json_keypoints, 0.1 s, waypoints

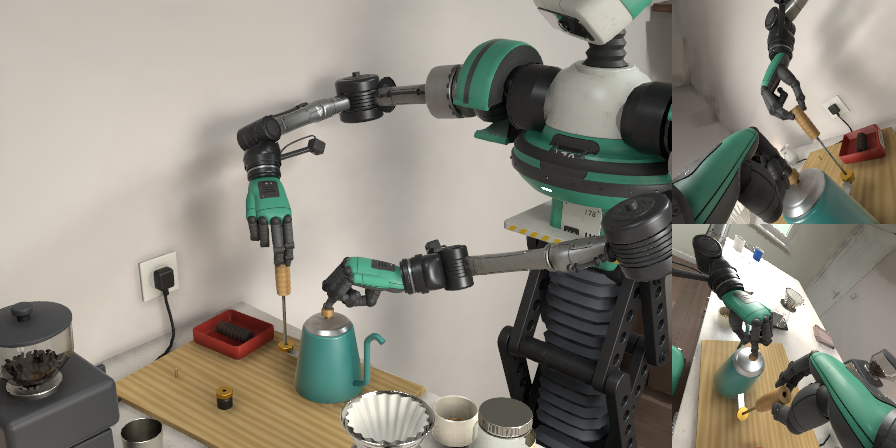R 455 -331 235, 0 3 -100, 54 84 2, 17, tips 15 31 124, 23 64 126, 6 63 125, -10 43 56, -22 42 51. L 440 -219 172, 44 -48 -76, -51 56 -65, 0, tips 21 -44 80, 17 -51 125, 6 -44 75, -10 -40 66, -22 -39 60. Base. Camera 1292 697 811, -64 -68 -37, -72 69 -1
{"right": {"points": [455.4, -334.5, 354.5, 445.0, -346.7, 234.2, 465.0, -315.3, 235.0], "thumb": [14.8, 31.0, 124.0], "index": [23.4, 63.6, 125.6], "middle": [6.0, 62.9, 125.1], "ring": [-10.5, 42.6, 56.0], "little": [-22.1, 41.9, 50.6]}, "left": {"points": [387.2, -161.7, 263.0, 434.9, -213.3, 165.3, 445.1, -224.6, 178.2], "thumb": [20.9, -44.0, 80.3], "index": [16.7, -50.7, 125.3], "middle": [6.1, -43.5, 74.6], "ring": [-10.2, -39.9, 66.4], "little": [-22.4, -39.0, 59.7]}, "base": [0.0, 0.0, 0.000]}

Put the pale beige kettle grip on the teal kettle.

{"right": {"points": [456.6, -336.6, 345.7, 449.8, -342.5, 225.4, 462.3, -323.1, 226.0], "thumb": [15.9, 42.8, 120.8], "index": [22.4, 55.9, 123.3], "middle": [5.8, 58.5, 122.8], "ring": [-10.2, 42.5, 56.2], "little": [-21.6, 41.9, 50.5]}, "left": {"points": [388.4, -161.6, 256.4, 435.5, -213.0, 158.2, 445.9, -224.2, 171.1], "thumb": [21.2, -44.6, 79.8], "index": [16.7, -47.9, 124.3], "middle": [6.1, -43.4, 75.1], "ring": [-10.1, -39.9, 67.1], "little": [-22.5, -38.8, 59.2]}, "base": [-0.1, 0.0, 0.000]}
